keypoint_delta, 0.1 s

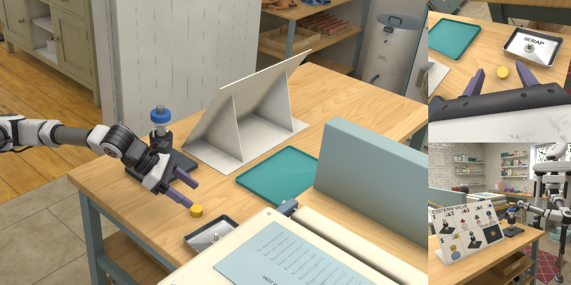R -30 782 978, 80 59 -12, -15 0 -99, 68. Base. Camera 845, 2 54 84, 100 -4 0

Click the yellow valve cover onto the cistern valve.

R502504500499501499499501499
